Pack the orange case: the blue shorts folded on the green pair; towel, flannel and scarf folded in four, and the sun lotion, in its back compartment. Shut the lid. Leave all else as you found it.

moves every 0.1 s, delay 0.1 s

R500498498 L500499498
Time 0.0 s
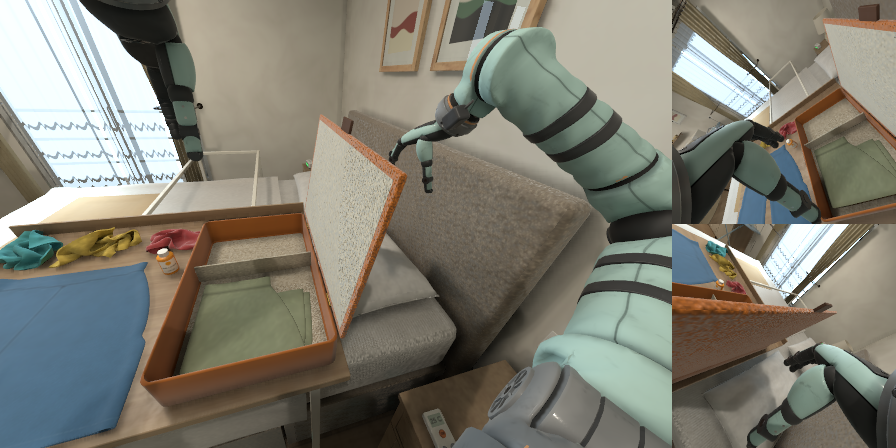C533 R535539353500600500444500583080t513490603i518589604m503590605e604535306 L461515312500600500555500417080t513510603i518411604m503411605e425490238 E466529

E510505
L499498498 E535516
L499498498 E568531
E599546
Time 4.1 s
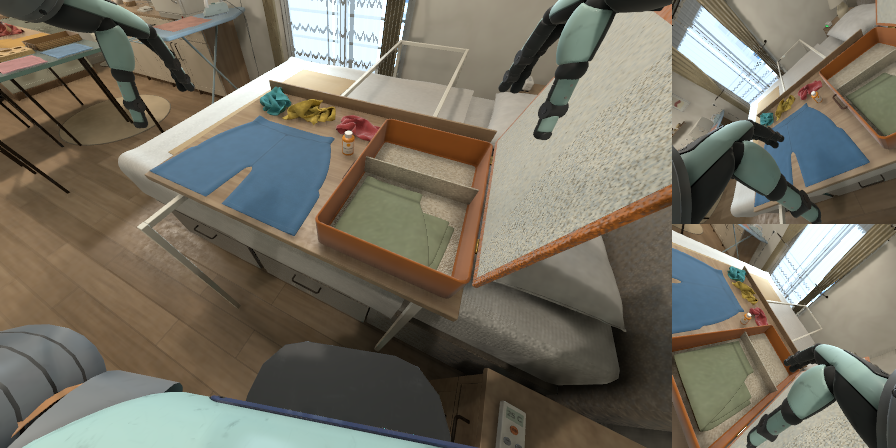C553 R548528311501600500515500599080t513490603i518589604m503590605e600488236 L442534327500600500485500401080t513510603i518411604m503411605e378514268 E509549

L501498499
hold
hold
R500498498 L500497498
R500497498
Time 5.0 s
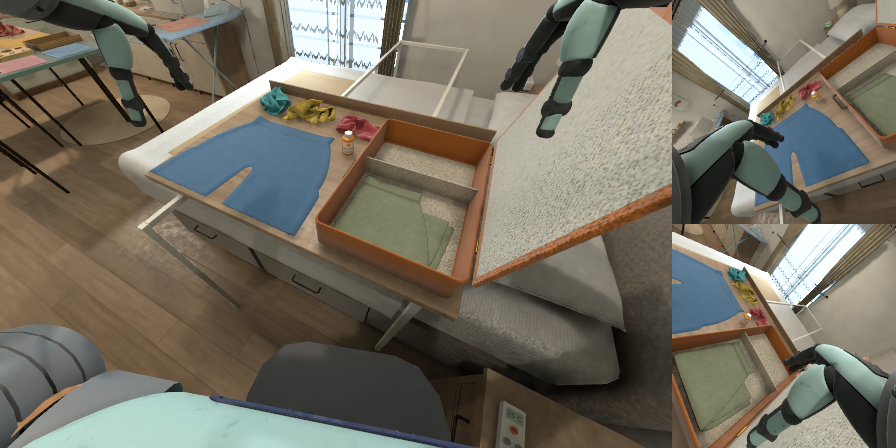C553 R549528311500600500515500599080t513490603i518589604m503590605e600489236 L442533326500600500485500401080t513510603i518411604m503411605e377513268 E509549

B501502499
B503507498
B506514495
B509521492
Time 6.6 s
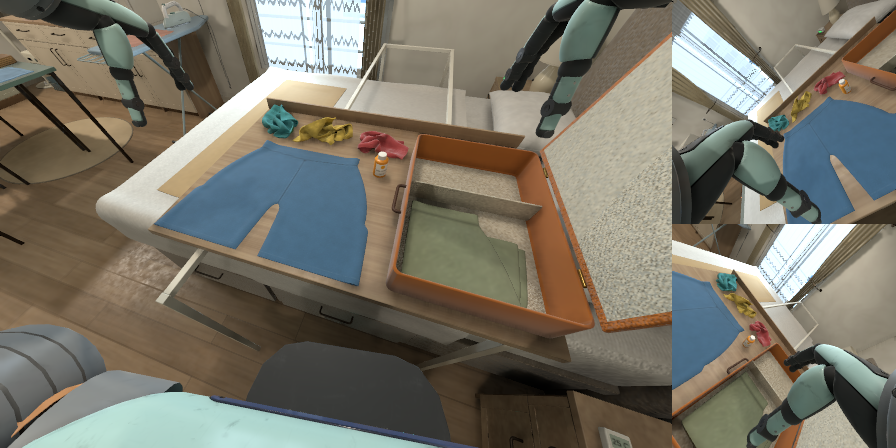C553 R549528311500600500515500599080t513490603i518589604m503590605e603489235 L442533327500600500485500401080t513510603i518411604m503411605e381513265 E509549

B527561478
B525558479
B524554480
B522550482
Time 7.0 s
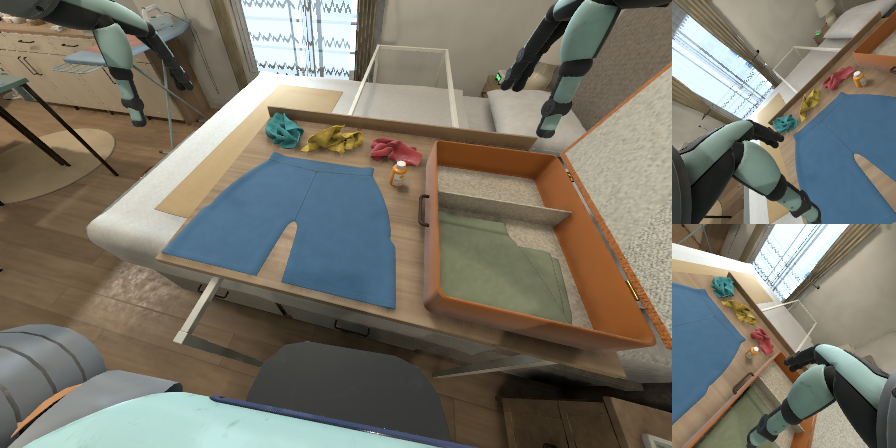C553 R549528310500600500515500599080t513490603i518589604m503590605e601489235 L442533326500600500485500401080t513510603i518411604m503411605e379513268 E509549

B520546484
B517539486
B514533488
B511526490
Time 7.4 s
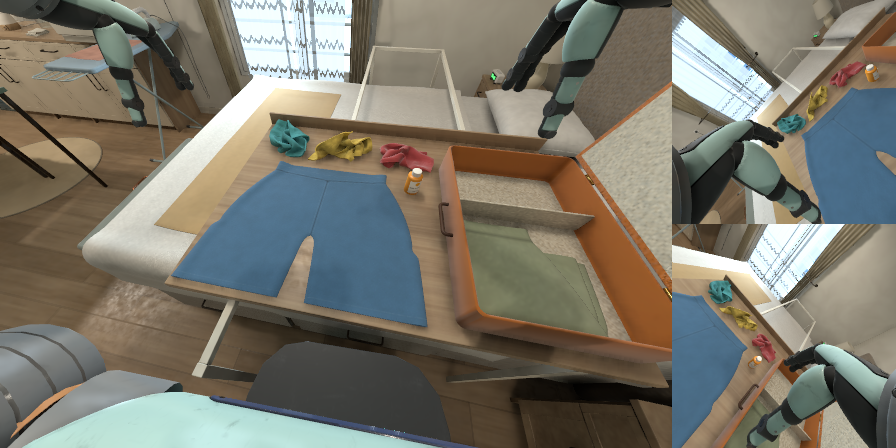C553 R549528310500600500515500599080t513490603i518589604m503590605e603489234 L443533326500600500485500401080t513510603i518411604m503411605e380513266 E509549

B509519493
B505512495
hold
hold
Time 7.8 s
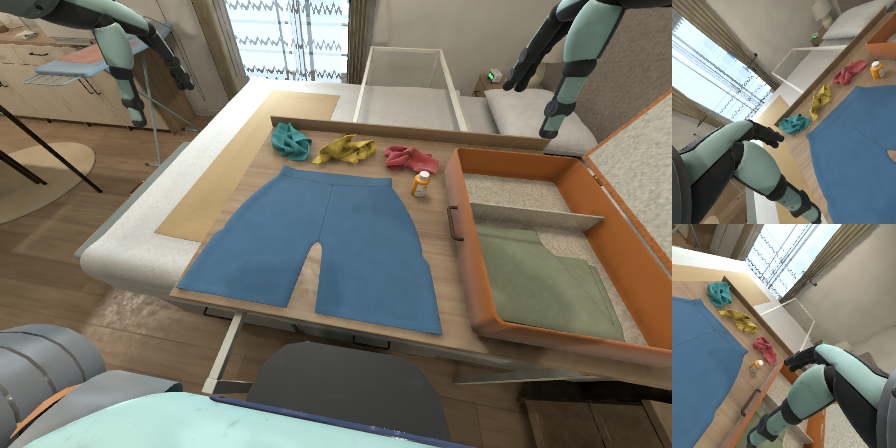C553 R549528310500600500515500599080t513490603i518589604m503590605e601489234 L443533326500600500485500401080t513510603i518411604m503411605e379513268 E509549

hold
hold
hold
hold
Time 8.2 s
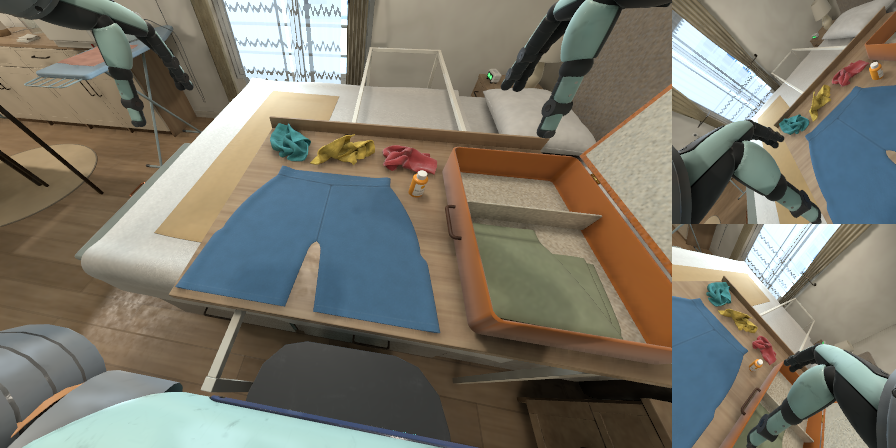C553 R549528311500600500515500599080t513490603i518589604m503590605e599489236 L442533327500600500485500401080t513510603i518411604m503411605e377513269 E509549

R499501500e497499497 L499501500
R501507499e493501493 L501507499e500511505
R502515499500500500500e494510495 L502515499e500522508
R501522500e497518500 L501522500e499528509
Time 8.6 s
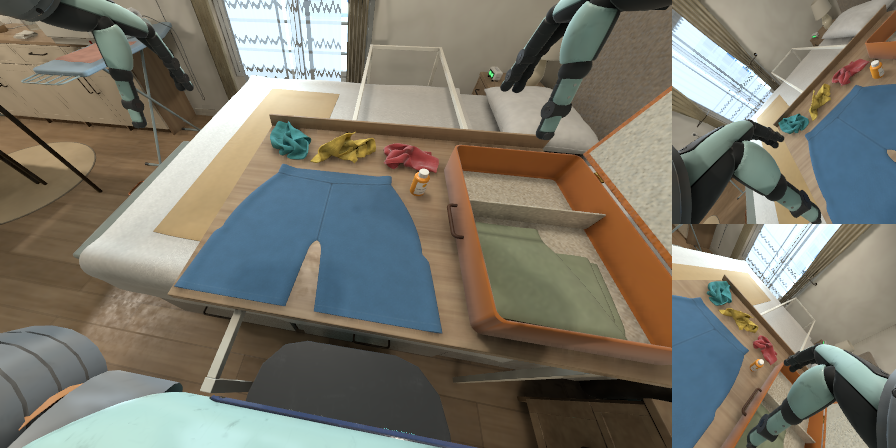C554 R549528310500600500515500599080t513490603i518589604m503590605e598486233 L442534325500600500485500401080t513510603i518411604m503411605e377515269 E509549

R501526501e498520501 L501526501499500500500e499529507
R501524500e499520500 L500524500e499527506
R500519498e500520500 L500519499e499525506
R500516497500500500500e500519501 L500515498e500523506
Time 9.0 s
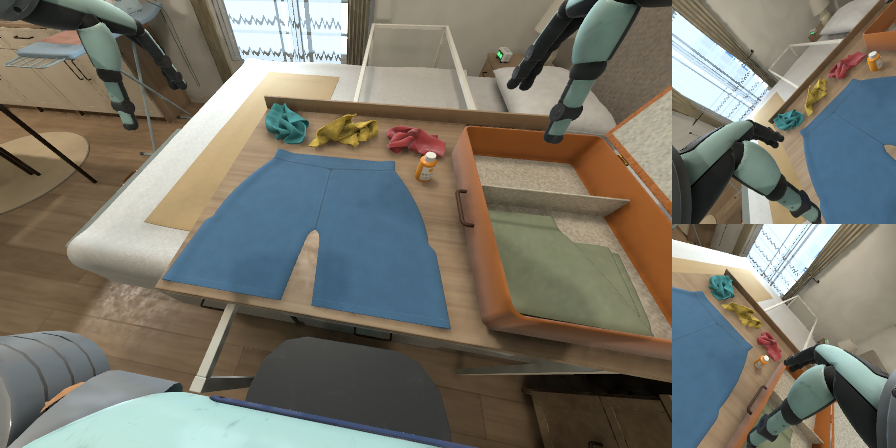C556 R548529305500600500515500599080t513490603i518589604m503590605e597485227 L441534321500600499485499401080t513510603i518411604m503411605e376516266 E509549

R500516497e499519501 L501516497e500523506
R500517498e499520501 L501517497e500524506
R501517498e500521501 L500516498e500525506
R501513498e500521500 L500512498501500500500e501524507
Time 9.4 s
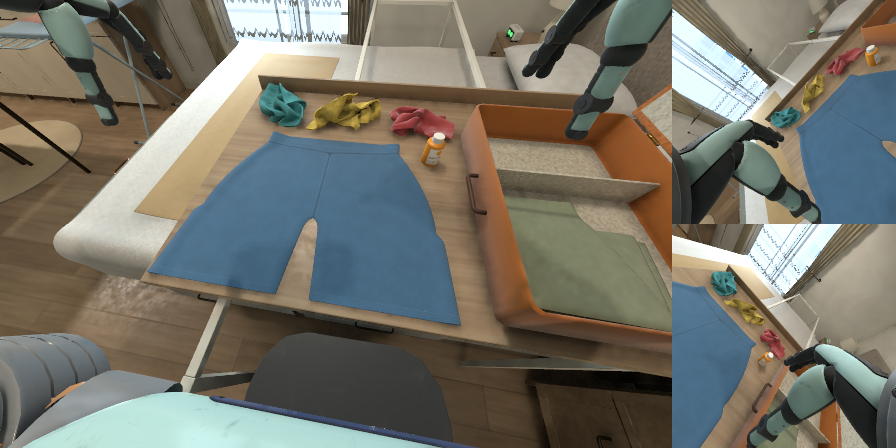C558 R547527301500600500514500599080t513490603i518589604m503590605e596482224 L441532316500600499485499401080t513510603i518411604m503411605e375515263 E509549

R500505496e500516499 L500505497e501518507
R500498496501500500500 L500499496e501508505
hold
hold
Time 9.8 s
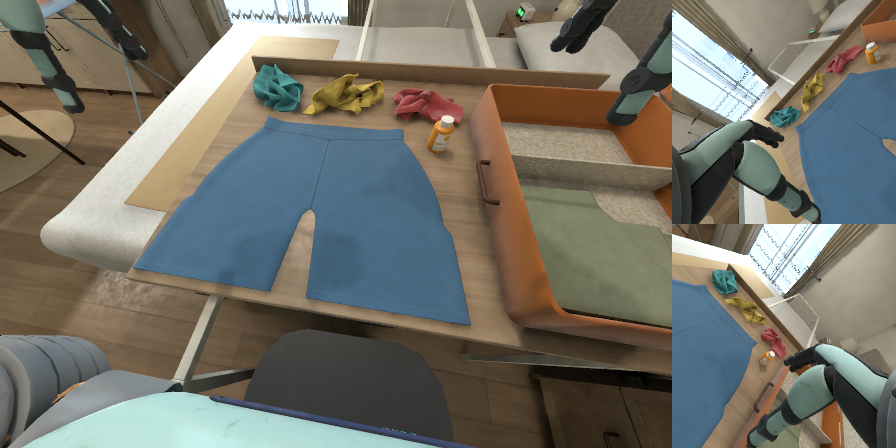C560 R546523296500600500514500599080t513490603i518589604m503590605e596483219 L440528312500600500486500401080t513510603i518411604m503411605e374516261 E509549

hold
hold
R502499501
R507494501501500501500
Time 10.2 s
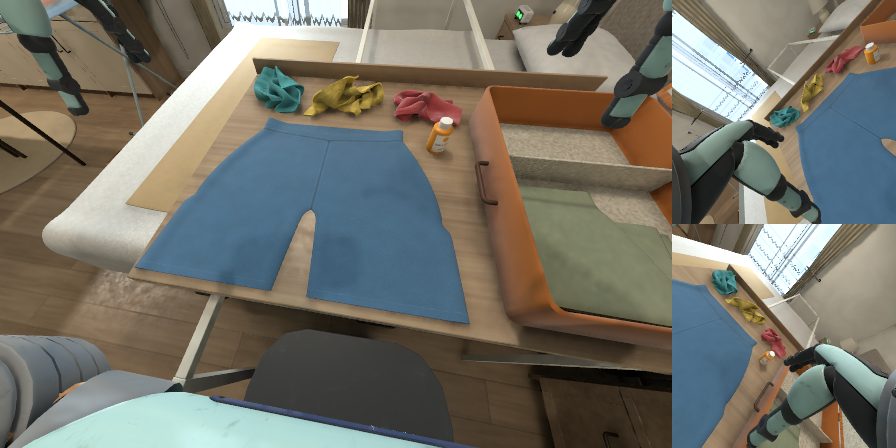C560 R547523297500600500514500599080t513490603i518589604m503590605e596483220 L440529312500600500485500401080t513510603i518411604m503411605e375516262 E509549

R517486501504500504500e512508492
R528478502506500506500e520514487
R540472503508499508500e527520486 L502498498
R550471504510498510500e533528485
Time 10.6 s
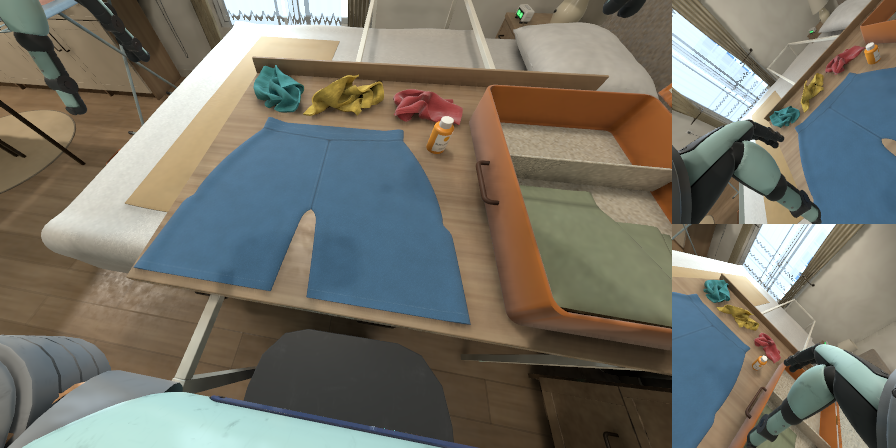C560 R555516298493600507514494599080t513490603i518589604m503590605e601486216 L440528312500600500485500401080t513510603i518411604m503411605e375516262 E509549

R557475505511496511500e538536488
R560483508511494512500e540545496
R559493513511491513500e539552506
R552507521510488512500e536557519
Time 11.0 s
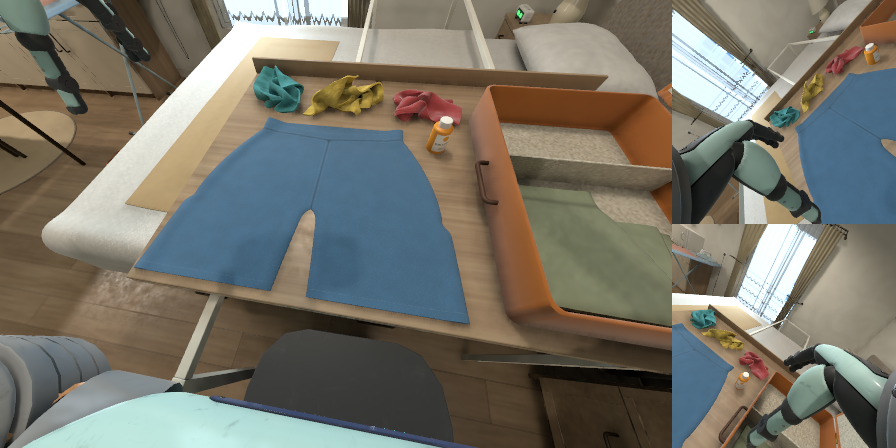C560 R582506303471593523507478597080t513490603i518589604m503590605e622508213 L440528312500600500485500401080t513510603i518411604m503411605e374516262 E509549

R538519533509484510500e529557535
R517531546508480507500e519553552
R496541558507478502500e508551563
R474547568507478497500e494539574
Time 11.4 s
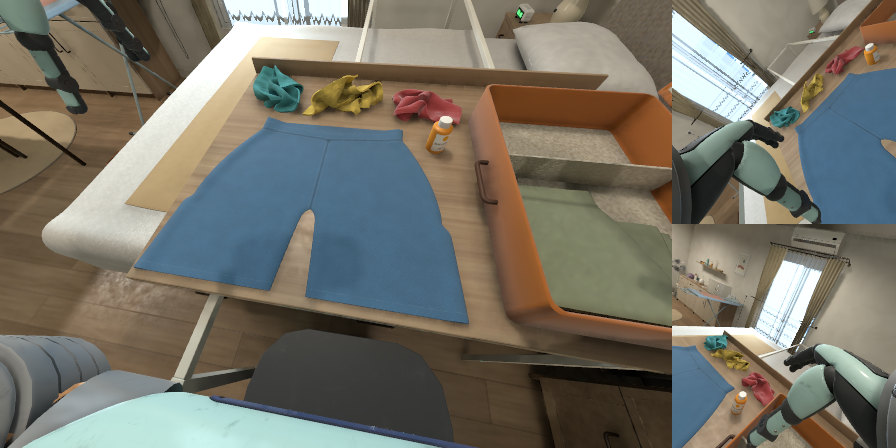C560 R591519323454586522482467593080t513490603i518589604m503590605e630532234 L440528312500600500485500401080t513510603i518411604m503411605e374516262 E509549

R455553573507478491500e481529577
R441558571507478484500e469520577
R432559563507479478500e460511571
R427554552508479475500e454501562
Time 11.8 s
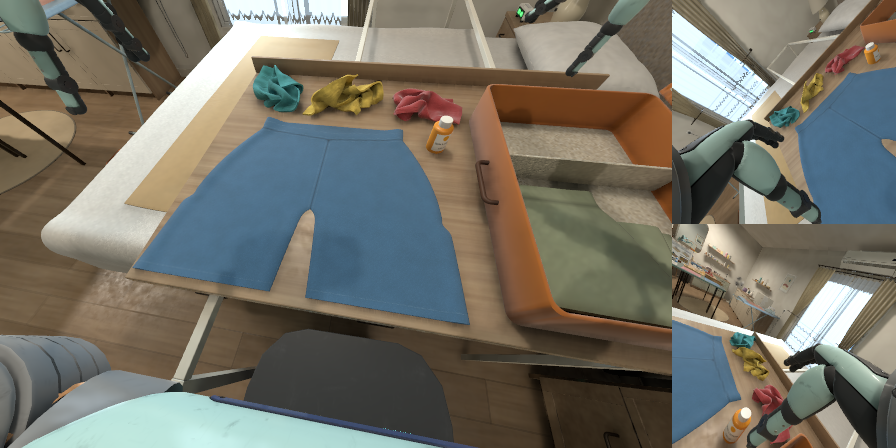C560 R572542350463592515450466580080t513490603i518589604m503590605e623540258 L440528312500600500486500401080t513510603i518411604m503411605e374516262 E509549

R429548539509479473500e451496553
R437539529510480473500e451492543
R447530521510482475500e455490532
R459522514510486478500e462491524
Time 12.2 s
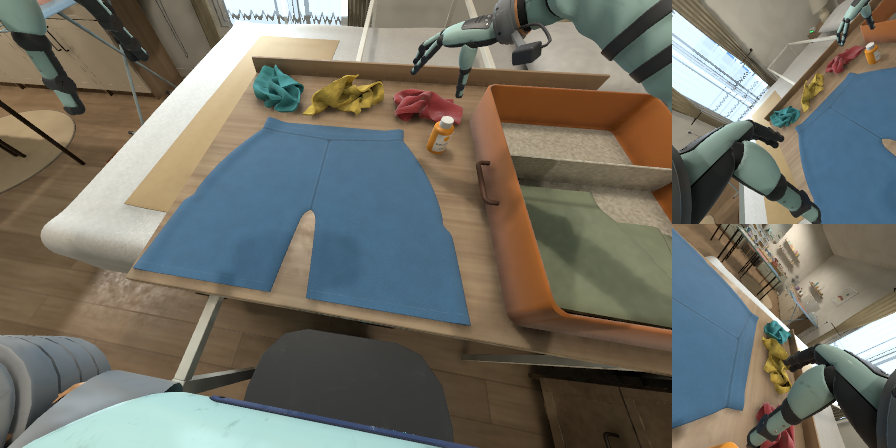C560 R541564368499598522416487552080t513490603i518589604m503590605e598538285 L440528312500600500486500401080t513510603i518411604m503411605e375516261 E509549

R471515509508489482500e470493516
R482508506506492488500e479495510
R492503502
R499500499501499499500
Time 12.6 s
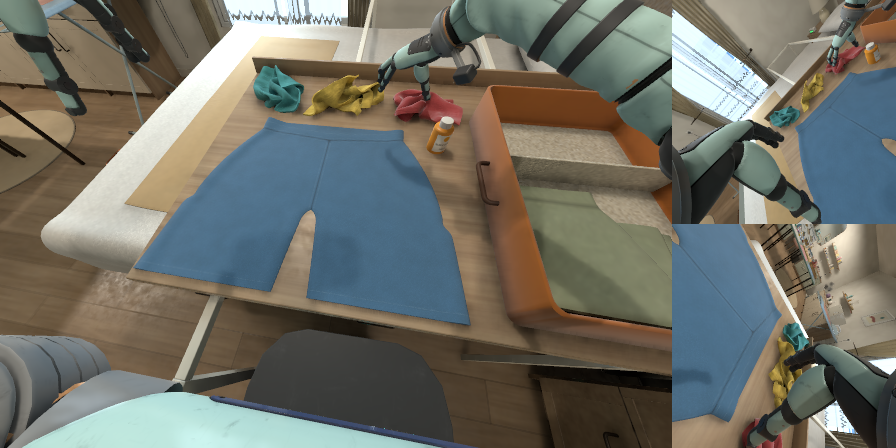C560 R533569371514594531409500541080t513490603i518589604m503590605e590535290 L440528312500600500486500401080t513510603i518411604m503411605e375516261 E509549

hold
hold
hold
R501499499 L507504499500504500500
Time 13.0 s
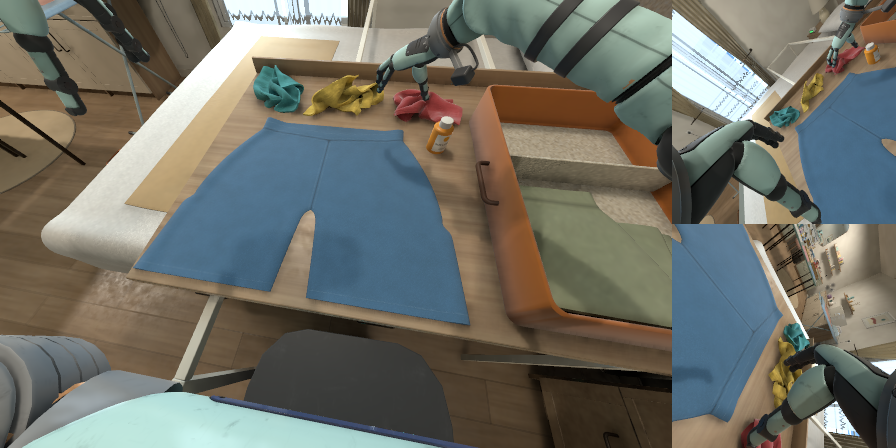C560 R533569371514594531409500541080t513490603i518589604m503590605e589535290 L440528312500600500485500401080t513510603i518411604m503411605e374516261 E509549

L515510499500508500500
R501500499t500505501i500497501m500498500 L522515499500511500500t500495501i500503501m500502500
R501501500t500502501i500498501 L528518498500514500500t500498501i500502501
R501502500499499500500t500507502i500495502m500496501 L530519497500516500500t500491502i500506502m500505500
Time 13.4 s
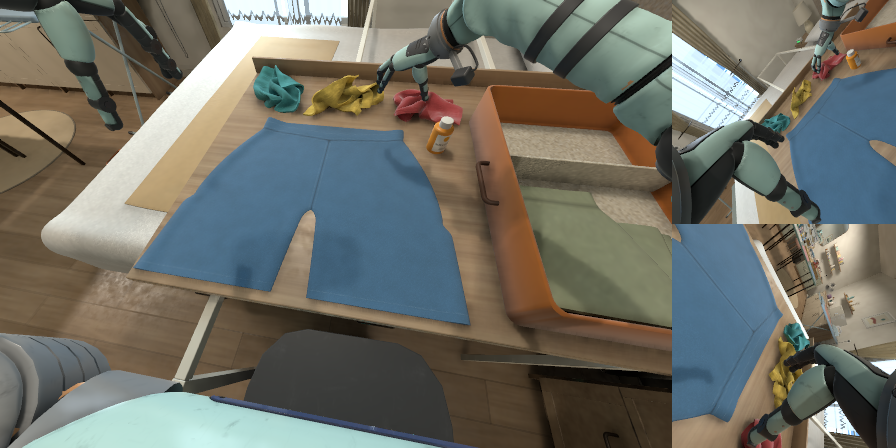C560 R533569372514594531409500541080t513492604i518588605m503589605e589535290 L447534312500600500472500404080t513508604i518412605m503411605e375517264 E509549

R501502500t500500501i500499500m500498500 L531520497500516500500t499500500i500501500m500502500
R501502499500499500500 L531520496500516499500t500501500e509507522
R501503499t500499500i500501500m500499500 L532519496500516499500i500499499m500501500
R502503500m500499500 L532518495500515500500m500501500
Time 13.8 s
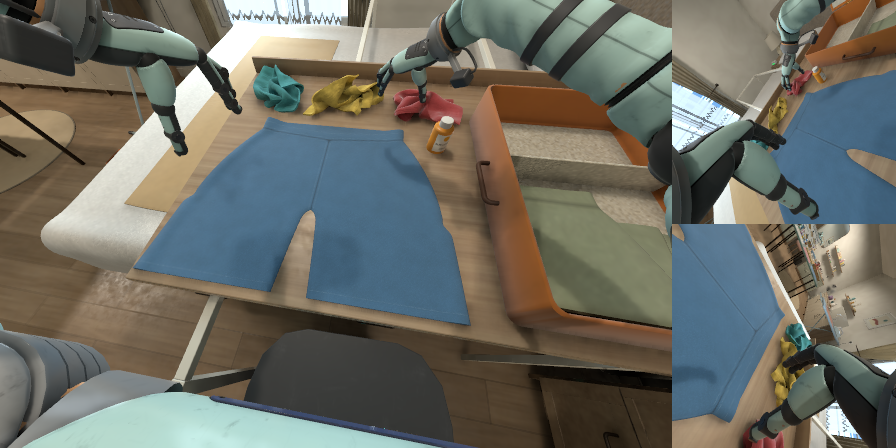C560 R533571372513594531408500539079t513494604i518586605m503586605e588536290 L460543311500600500450499413078t512507604i518417606m504414605e378519273 E509549

R502503500500499501500t500501500i500498500m500498500 L532519494500515500500t500499500m500502500
R501503500t500505501i500496501m500499500 L533519494500516499500t500496501m500501500
R500504500t500501500i500499500m500499500 L533518494500516499500t500489502i500501500m500503500
R501504500t500503501i500499501m500499500 L533518494500515499500t500499500i500498499m500501500
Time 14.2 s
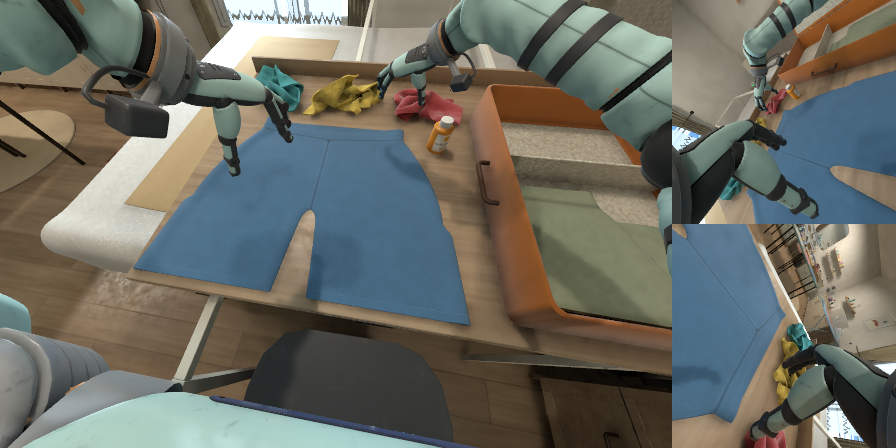C560 R533573373512594531408500538075t513496605i518583606m503585605e588538290 L476553308499600500429499430072t513503605i518420607m504416605e388526289 E509549

R501504499499499500500t500510501i500494501m500496500 L534518493500515500500t500494501i500499500m500503500
R501505499t500501500i500499500m500499500 L536517491500515500500t500503499i500494498m500501500
R501505500t500509501i500495501m500497500 L537517489501515499500t500500499i500497498m500502500
R501505501t500495499i500503499 L538516485501515499500i500498499
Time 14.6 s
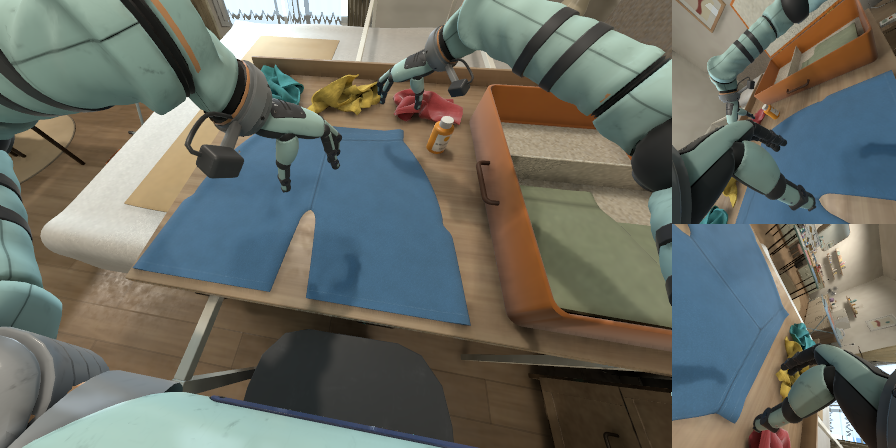C560 R533576373512595530407500538068t513501606i518580606m503582605e588540291 L490561306499600500416499446069t513501605i517419607m504418605e397532299 E509549

R501505501t500499500i500501500m500499500 L538515481500515500500t500499499i500498499m500503500
R501506500500499500500t500513500i500492501m500495500 L537514478500514500500i500497498e539520520
R501506500t500499499i500498499m500497500 L537513477500513499500t500498500i500500498m500503500
R500507500t500497499i500501499 L536513476500513499500t500496500i500497499m500501500
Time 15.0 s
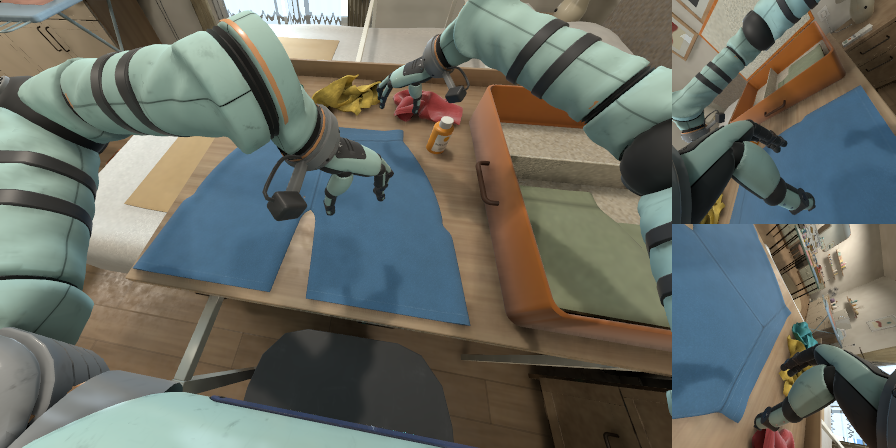C560 R534579374512595530407500537058t513507606i518576607m504578605e587542291 L506568298499600500406499466067t513500604i517421607m504421605e413539309 E509549

R500507500t500495499i500503499m500498500 L534513474500513499500t500484500i500503500m500505500
R500507501i500500499m500499500 L534513474500513499500t500498500i500499499m500502500
R500508501499500500500t500508500i500494500m500496499 L534514474500513500500t500501500i500501499m500503500
R501510500t500498500i500501500m500498500 L532516474500514500500i500500499
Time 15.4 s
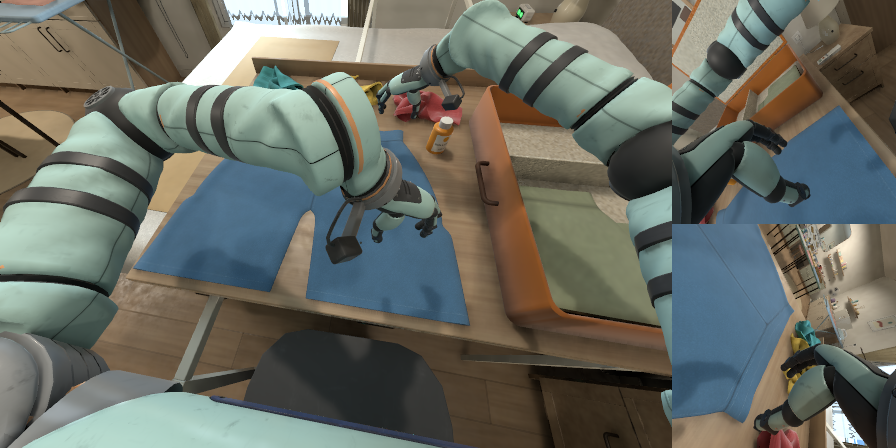C560 R534583375512595529407500537062t513503605i518577606m504577605e586544291 L522575287499600500401499485057t513492605i517421606m504424605e431545314 E509549

R500511500t500501499i500497500m500497500 L531518475500514499500t500501500i500503500m500502500e536526498
R500511501t500505500i500495500m500497500 L531521476500513499500i500504500e535529495
R500513501500499500500t501521498i500485499m500493499 L529524477500512499500i500504500
R500516500t500500499i500500499m500501500 L526527479500509499500t500498500i501500500m500501500
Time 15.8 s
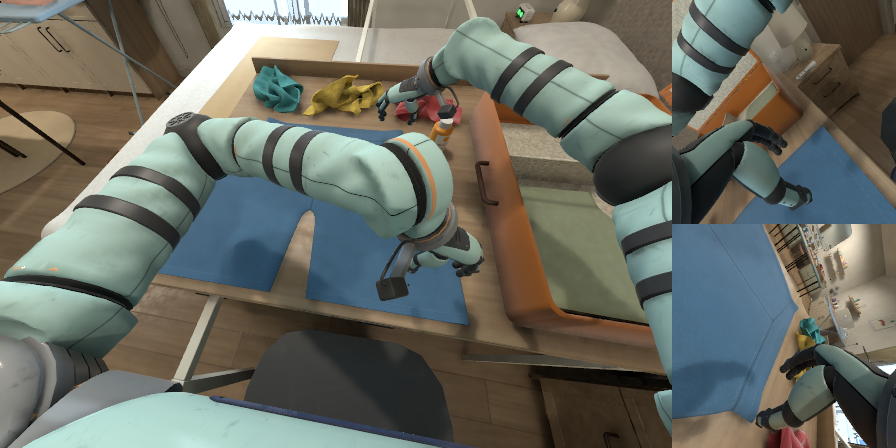C560 R534589376512595529407500536052t513508605i518572606m504572605e584547292 L536584276499600500400499506057t513495605i517424606m504426605e449554313 E509549

R500517500i500504500m500502501 L523529482500507499500t500491500i500503500m500503500
R499514500 L517525486500505499500t500501500i500501500m500501500
R499510499t500495500m500501500 L510518491500503500500t500503500i500502500m500499500
R499504499 L504508495t500504500
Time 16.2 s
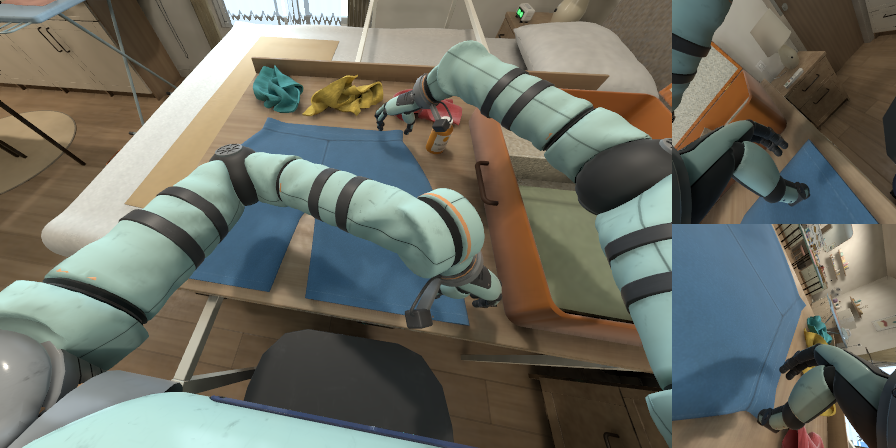C560 R534597376511595529407500536054t513506604i518573606m504573606e583552292 L546597269499600500401499516053t513493605i518426606m504427605e460565308 E509549

Lm500499500
hold
hold
L499499500
hold
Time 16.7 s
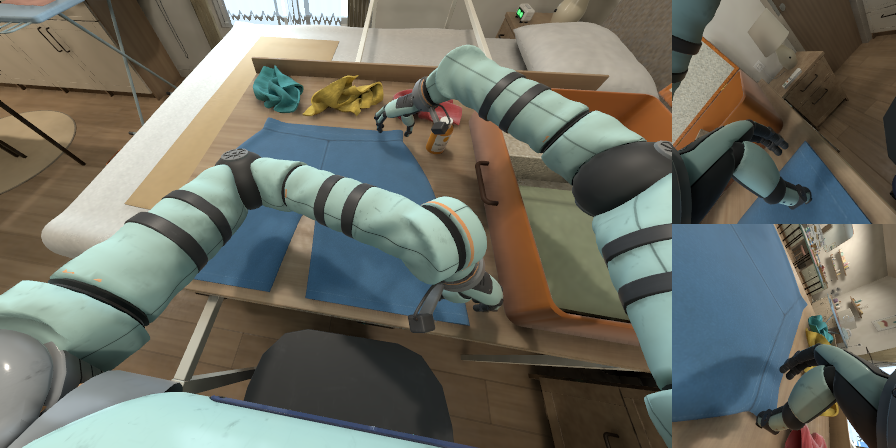C560 R534597377511595529407500536055t513505604i518573606m504573605e583552292 L546597269499600500401499516055t513494605i518427606m504427605e461566308 E509549

hold
R498498498
hold
R499498499
hold
L499499499
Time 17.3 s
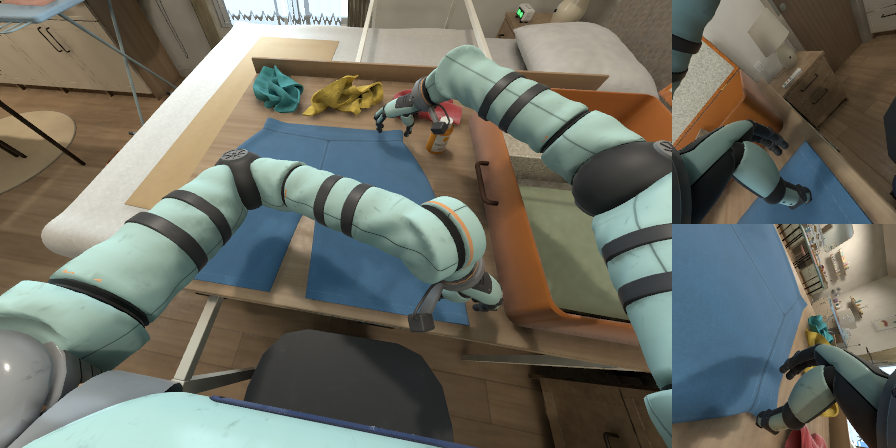C560 R534597377511595529407500536055t513505604i518573606m504573605e583552292 L546597269499600500401499516055t513494605i518427606m504427605e460566308 E509549

R499502498 L499502499
R499505498 L499505499
R500506499 L499506499
R500506499 L499506499
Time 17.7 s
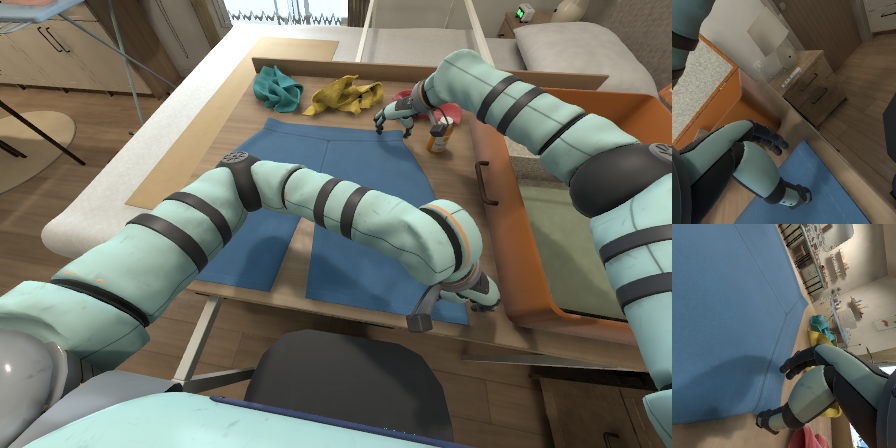C560 R534599377511595529407500536055t513505604i518573606m504573605e582554292 L546600269499600500401499516055t513494605i518427606m504427605e460568308 E509549

R499506499 L500506499
R499505499 L500505499
R499503498 L499502499
hold
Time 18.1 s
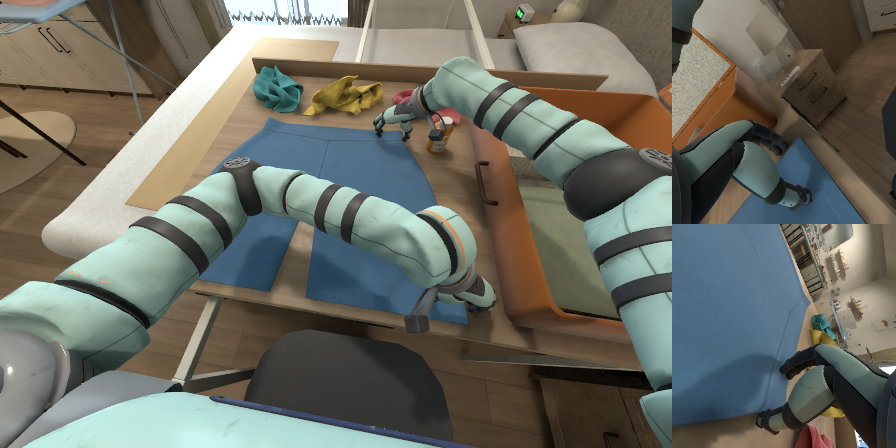C560 R534601377511595529407500536055t513505604i517573605m504573605e582555292 L546602269499600500401499516055t512495605i518427606m504427605e460569308 E509549

Ri501501500
hold
Rt500503500i501498500m500498500 L499501500500500499500t501498500i500502500m500503500
R499502500t500509500i501496500m500497500 Lt501496500m500502500
Rt501520498i501489499m500494499 L498501500t502485499i500509499m500505499
R499502500t502532493i501479497m500489498 L498501500t503471495i500518498m500509498
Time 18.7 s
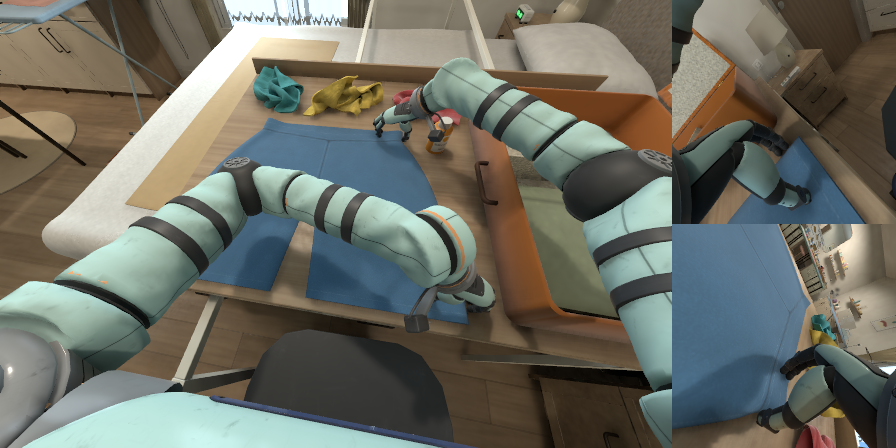C560 R533601377510595529407499536048t513511604i517571605m504571605e582555293 L546602269499600500401499516053t512494604i518429606m504429605e460569308 E509549

Rt503536487i500473494m500485497 L498501500t505456487i499527494m500515497
R501502499t502523491i500479495m500487497 Lt505462486i499523493m500516497
R500501499t501508498i500490498m500492499 L500499499t503479490i500514495m500512498
Rt500497502i500497500m500499501 L499498499t501495498i500506498m500503500
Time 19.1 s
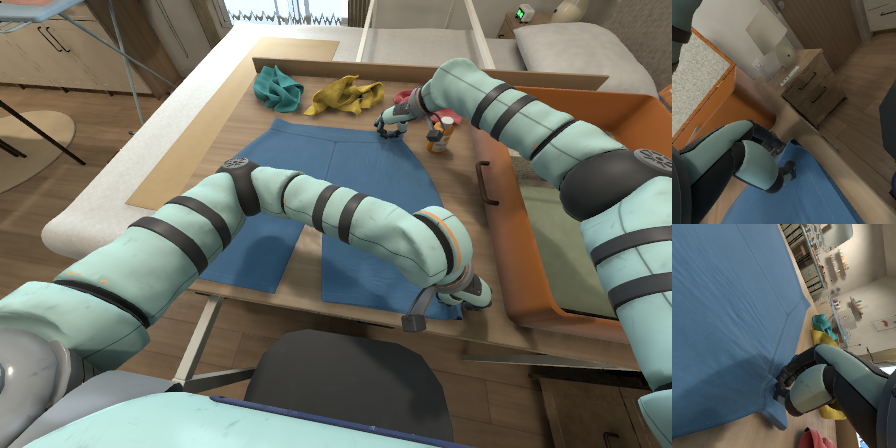C560 R533602377511595529407500536001t515540597i517552602m504555602e581555292 L545602269500600500401500516002t514462598i517448603m504445602e459570308 E509549

R499500499t499487506i501503502m500504503 L498499499t499509504i500498501m500496502
Rt498479506i501508502m500506502 Lt499519506i500492503m500493503
R499500499i501507503m500502502 L498499500t499518506i501493503m500497503
R498501499t499487503i501508503 L498499500t499515503m500499501
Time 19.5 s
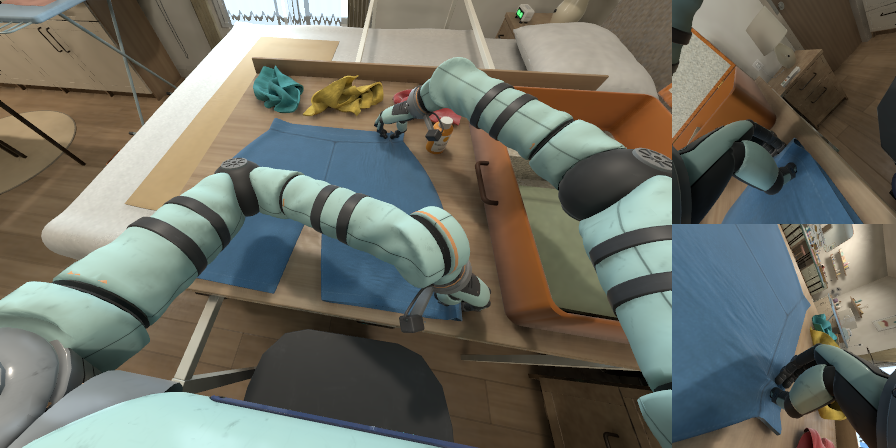C560 R533601378511595529407500536017t513526603i517553603m504559605e581555293 L545602269500600500401500516016t513471602i517444605m504441605e458570308 E509549

R498501500500500500500t500497501i500504502 L498500500t499506502i500501500m500502500
R498501500t500506500i500502501 L497501500t500498500i500503499
R497502500t501517496i500496499m500496498 Lt501490498i500507498m500503499
Rt503528490i500488496m500492497 L498501501t502479493i499514496m500506498
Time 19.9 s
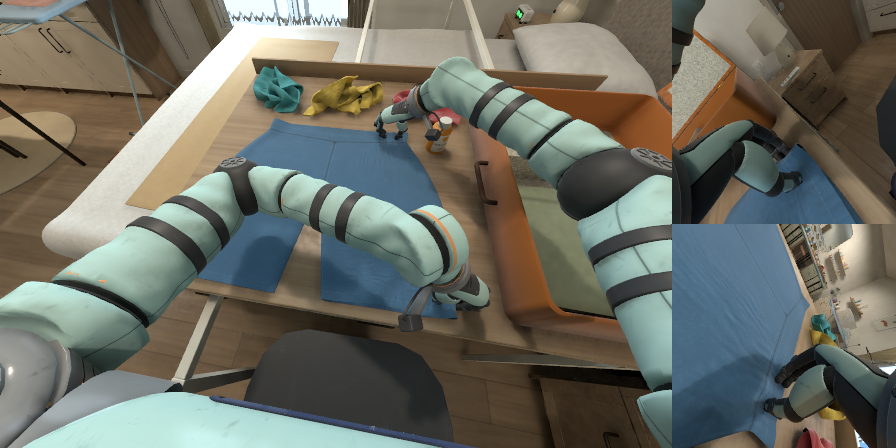C560 R532601378511595529407500536022t512521605i517553604m504558606e580555293 L544602270500600500401500516020t513476604i518443605m504442605e458570308 E509549

R498501499t505535482i500481491m500488495 L498501500t504469485i499520492m500510496
Rt505528483i499481491m500489496 Lt504470482i499520490m500511495
R499500499 L499499500i499520490m500509496
R498500499t505526483i499480490m501490496 L498499500t505475484i499521490
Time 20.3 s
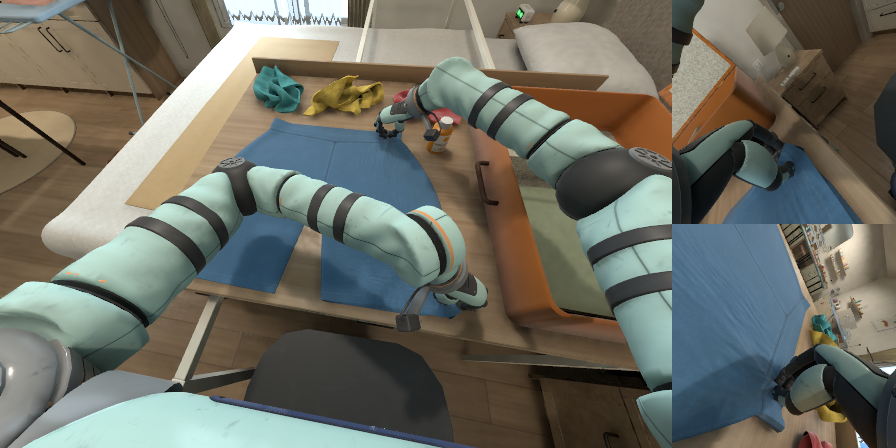C560 R532601378511595529407500536000t513538601i518549603m503551603e580555293 L544602270500600500401500516000t513461600i518450603m503449603e457570308 E509549

R498501499t504527483i498479490 Lt505475484m501509497
R498501499m501489496 L498500500t505475484i498522490
R498501500t504528482i498478489 L498500500t506474484i499523489m501510496
Rm500488495 L498500500t506474483i499524488
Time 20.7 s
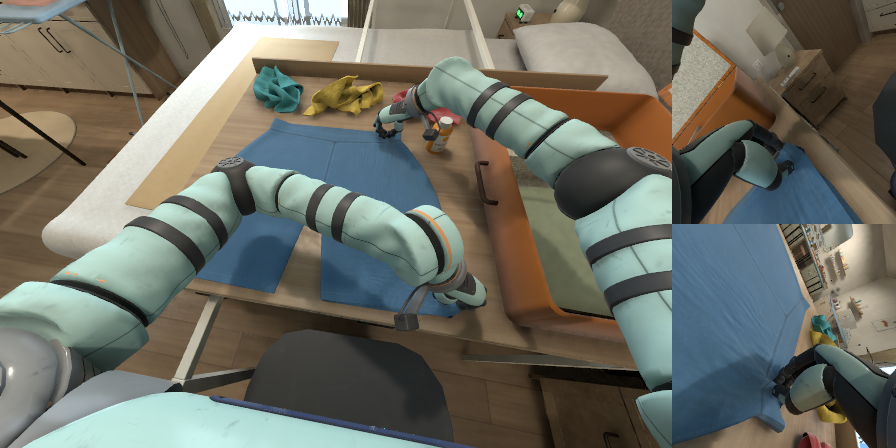C560 R531601378511595529407500536000t514538601i517548604m504551604e579555293 L543602270500600500401500516000t512461600i517450604m504449603e457570308 E509549

Rt505529481i499477488 Lt506473483m500511496
R499501499 Lm500512495
Lt506473482
Rt505530481m500488494 Li498525488
hold
R499500499 L499500500t506472482i498525487
R500496499t505530480i499476487 L499495500t506472481m500512494e500501500
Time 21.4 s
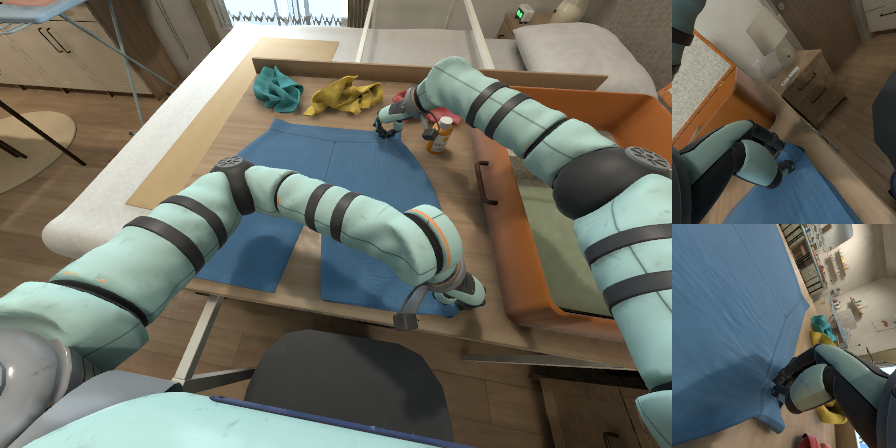C560 R531601378511595529407500536000t514537601i517548604m504550604e579555293 L543602270500600500401500516000t512461601i518450605m504450604e457570309 E509549

R500490499e500492502 L499488500
R500483499 L499481500i498526486
R500477498 L499475499
R500475498t505531480 L499473499
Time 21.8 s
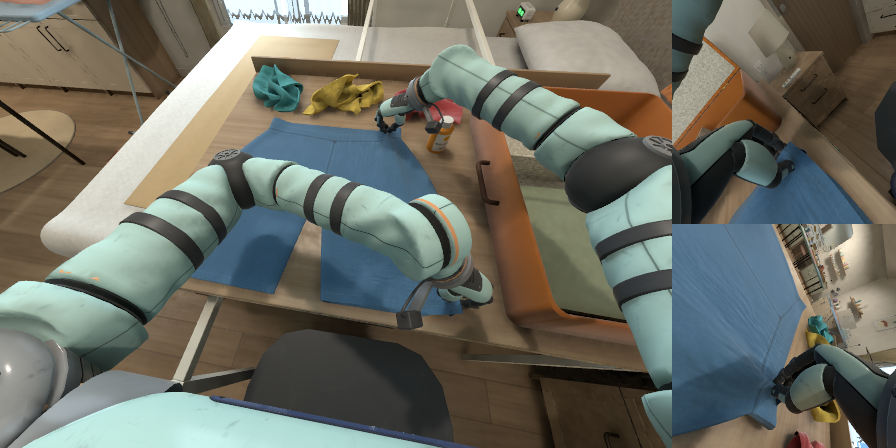C560 R531595377511595529407500536000t514537602i517548604m504549604e581550293 L543594270500600500401500516000t512461601i518450605m503450604e458564309 E509549

R500476498 L500474499t506471481
R500477498m500488495 L500474500
R499477499 L500474501m501512494
R499476499i499475486 L499473501500500499500
